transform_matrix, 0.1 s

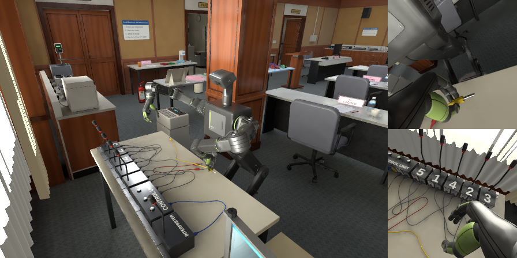R 383 -341 1078, -34 36 -87, 93 0 -37, 44, tips 15 17 124, 24 76 125, 7 77 125, -10 41 66, -21 39 60. L 240 116 859, -1 3 -100, 95 32 0, 7, tips 15 -34 124, 24 -56 125, 6 -56 125, -10 -40 59, -21 -40 53. Base. Camera 983 1023 1642, -52 -75 -40, -82 57 0
right matrix: 0.136 0.930 -0.341 0.383 0.932 -0.004 0.362 -0.341 0.335 -0.368 -0.868 1.078; gripper: 0.044; thumb: 0.015 0.017 0.124; index: 0.024 0.076 0.125; middle: 0.007 0.077 0.125; ring: -0.010 0.041 0.066; little: -0.021 0.039 0.060
left matrix: -0.321 0.947 -0.011 0.240 0.947 0.321 0.029 0.116 0.031 -0.002 -1.000 0.859; gripper: 0.007; thumb: 0.015 -0.034 0.124; index: 0.024 -0.056 0.125; middle: 0.006 -0.056 0.125; ring: -0.010 -0.040 0.059; little: -0.021 -0.040 0.053
base: 0.000 0.000 0.000

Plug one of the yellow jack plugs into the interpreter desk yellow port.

right matrix: 0.136 0.930 -0.341 0.383 0.933 -0.004 0.361 -0.341 0.335 -0.367 -0.868 1.078; gripper: 0.045; middle: 0.006 0.077 0.125
left matrix: -0.056 0.998 -0.004 0.272 0.998 0.056 0.032 0.155 0.032 -0.003 -0.999 0.876; gripper: 0.000; thumb: 0.016 -0.051 0.118; index: 0.023 -0.048 0.122; middle: 0.006 -0.050 0.122; ring: -0.010 -0.040 0.058; little: -0.021 -0.041 0.052
